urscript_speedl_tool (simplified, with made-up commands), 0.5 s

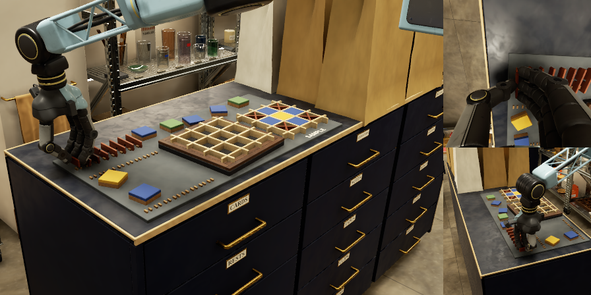R -348 530 1079, 8 99 9, 68 -12 73, 0, tips 0 -12 175, 30 10 178, 0 10 178, -30 11 178. Base. Camera 574, 1 42 91, 100 -2 0

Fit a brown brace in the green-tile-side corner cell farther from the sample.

speedl(in_tool([-0.073, 0.173, -0.049, 0.02, -0.12, 0.41]), a=5)
rq_move(255)
set_thumb([0.000, 0.000, 0.000])
set_index([0.000, 0.000, 0.000])
set_middle([0.000, 0.000, 0.000])
set_ring([0.000, 0.000, 0.000])
set_base([0.000, 0.000, 0.000])
